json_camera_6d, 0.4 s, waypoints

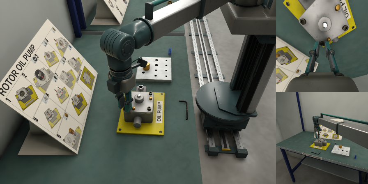R -43 44 746, 5 74 67, 76 40 -51, 17. Base. Camera 1477, -3 -74 -67
{"arm": {"position": [-0.043, 0.044, 0.746], "rotation": [0.646, -0.533, 0.546, 0.762, 0.404, -0.507], "gripper": 0.017}, "base": [0.000, 0.000, 0.000]}

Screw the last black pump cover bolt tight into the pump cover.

{"arm": {"position": [-0.043, 0.045, 0.745], "rotation": [0.650, -0.531, 0.544, 0.759, 0.406, -0.509], "gripper": 0.000}, "base": [0.000, 0.001, 0.000]}
